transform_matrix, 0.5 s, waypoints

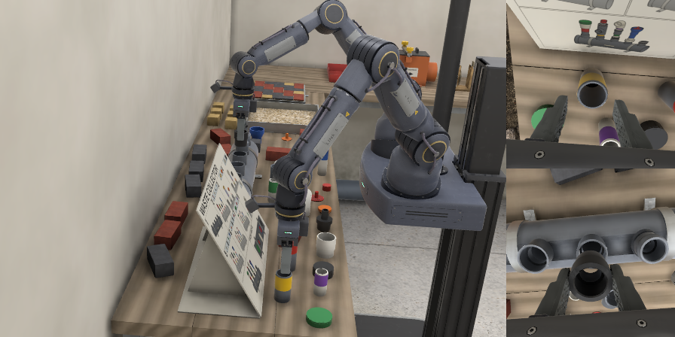R 558 -95 206, 0 0 -100, 0 -100 0, 43. L 396 493 106, 0 0 -100, 0 -100 0, 51. Base. Camera 415 1753 859, 5 -92 -38, -100 -7 5
right matrix: 1.000 0.001 0.000 0.558 0.001 -1.000 -0.003 -0.095 0.000 0.003 -1.000 0.206; gripper: 0.043
left matrix: 1.000 -0.002 -0.002 0.396 -0.002 -1.000 -0.003 0.493 -0.002 0.003 -1.000 0.106; gripper: 0.051
base: 0.000 0.000 0.000

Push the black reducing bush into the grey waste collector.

right matrix: 1.000 0.000 -0.002 0.559 0.000 -1.000 0.002 -0.097 -0.002 -0.002 -1.000 0.189; gripper: 0.033
left matrix: 1.000 0.000 -0.002 0.398 0.000 -1.000 0.002 0.491 -0.002 -0.002 -1.000 0.085
